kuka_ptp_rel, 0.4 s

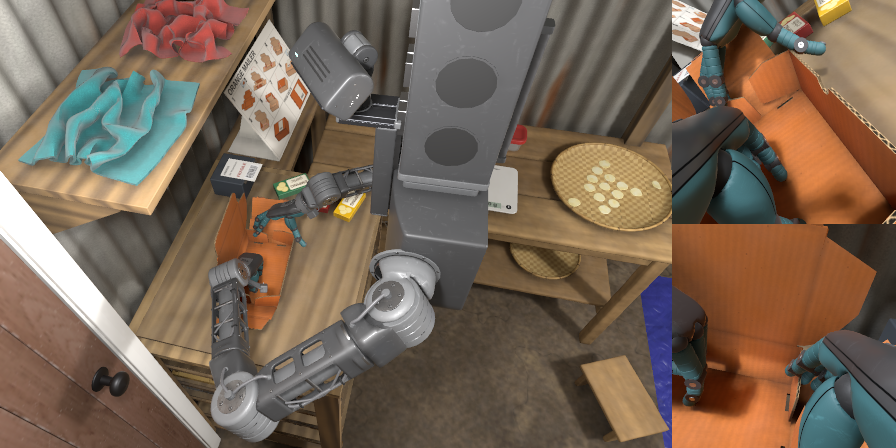R joints -14 32 -25 133 2 -59 57, 406 -116 58, 15 38 -91, 99 -12 12, 96, tips 16 -36 107, 22 108 123, 3 110 123, -12 109 121. L joints 63 38 -92 102 83 -42 -30, 430 13 27, 1 -1 -100, -3 100 -1, 23, tips 15 -21 124, 15 -75 125, 7 -44 74, -10 -40 66. Torso joints 745. Base. Camera 65 652 1216, 12 -59 -80, -98 -19 -2

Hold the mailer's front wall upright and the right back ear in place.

R: PTP_REL {A1 1.02, A2 0.09, A3 0.36, A4 -0.43, A5 0.90, A6 -0.08, A7 -0.37}
R: SET_thumb({thumb_x -0.4, thumb_y 4.7, thumb_z 3.4})
R: SET_index({index_x 0.4, index_y -4.9, index_z 2.0})
R: SET_middle({middle_x 0.1, middle_y -3.3, middle_z 1.4})
R: SET_ring({ring_x 0.0, ring_y -1.2, ring_z -0.5})
L: GRIP(29.7)
L: SET_thumb({thumb_x -0.2, thumb_y 1.3, thumb_z 0.7})
L: SET_index({index_x -0.4, index_y 1.0, index_z 0.1})
